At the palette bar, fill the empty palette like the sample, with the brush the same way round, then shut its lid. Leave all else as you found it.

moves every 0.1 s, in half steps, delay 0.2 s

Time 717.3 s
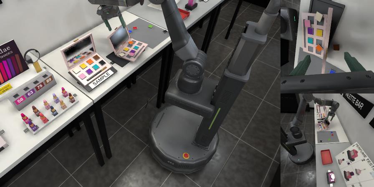C550 R468684533534593490410536525090e523604491

R502498500500500500460
R502498500500500500460
R502500500500500500460
R502500498500500500463
hold
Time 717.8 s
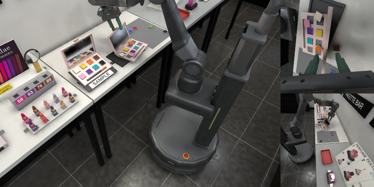C550 R468684533534593490410536525022e523604491

R502498500
hold
hold
hold
hold
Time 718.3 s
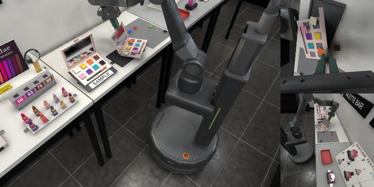C550 R469683533535593490410536526008e523604491

R500500498498500502497
R500498498498502502504
R498496498498504502500
R498498498498508502500
R496498499500510502500
R494498499500512500500
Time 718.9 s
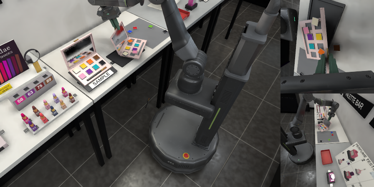C550 R468683533534593489411536527008e523604491

R491498497500516500500
R491498497500518500500
R491498497500518502500
R492498499502518502500
R491498497502518502500
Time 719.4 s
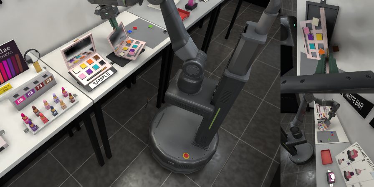C550 R466683533533593484415536538008e522606493

R493500497500518500500
R493500497500518500500
R493500497500518500500
R495498495500516502500
R495498495502514502500
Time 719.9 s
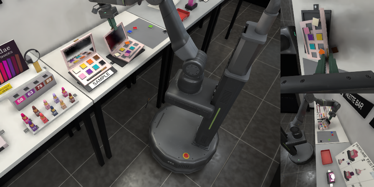C550 R464683532530593480422536552008e521607494

R497498496502512502500
R497500496500510500500
R500500498500508500500
R500500498
R500498498500502502500
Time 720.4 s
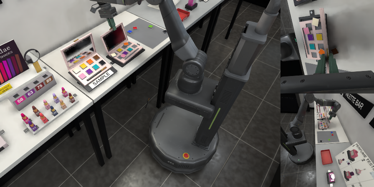C550 R462683532528593477428536560008e521607494

hold
hold
R502498500
hold
hold
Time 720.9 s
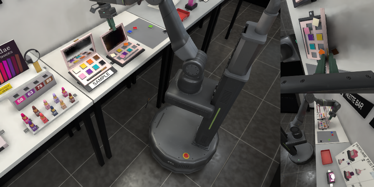C550 R462683531528593477429536561008e521607494

R502498498
R501500496498502502500
R501500496
R501500496498504502500
hold
hold
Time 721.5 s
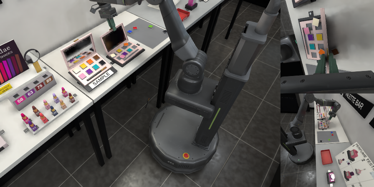C550 R462683531527593477430535561008e521606494

R502498500
R502500500
R502500500498502500500
R502502502
R502502500498500498500
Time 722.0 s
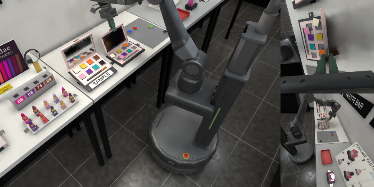C550 R462684531526594476430535562008e522606494

R502502500498500500500
hold
hold
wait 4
R502500500498500500510
R502500500498500500506
